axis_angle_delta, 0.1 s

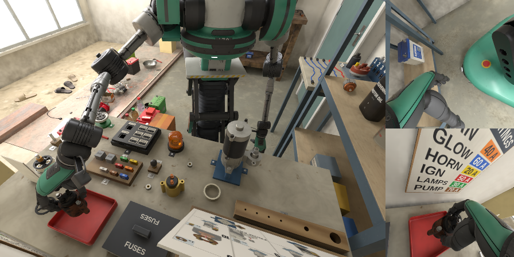R 588 -477 966, 1 -1 -100, 41 -91 1, 44, tips 15 17 124, 24 76 126, 7 76 126, -10 43 56, -22 42 51. L 52 312 489, -48 2 -88, -88 1 48, 96, tips 15 12 123, 21 -106 124, 4 -106 125, -13 -107 122, -28 -104 102. Base. Camera 820 -164 1447, -72 5 -70, 6 100 1

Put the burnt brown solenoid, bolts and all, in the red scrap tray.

right position: 0.1 0.1 -1.9; rotation: 0.64 -0.65 0.41 0.1; gripper: 2.9; thumb: 0.2 2.6 -0.6; index: -0.1 -1.3 -0.2; middle: 0.0 -1.3 -0.4; ring: 0.0 0.0 0.0; little: 0.1 0.0 0.0
left position: 0.0 0.0 0.0
base: 0.0 0.0 0.0
